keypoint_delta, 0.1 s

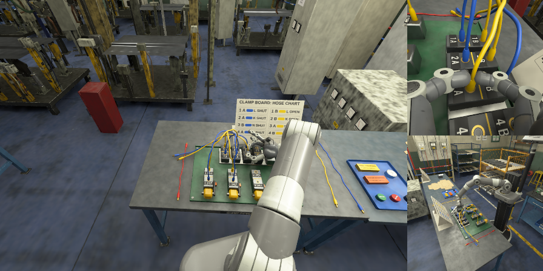R 256 812 681, -87 41 27, 26 -9 96, 4, tips 0 -19 158, 30 124 157, 0 9 161, -30 124 158. Base. Head -13 45. Camera 905, 0 71 70, 100 0 0

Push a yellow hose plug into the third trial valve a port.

R498505500502500503499501495t500512494i500497503m500484489r500498501
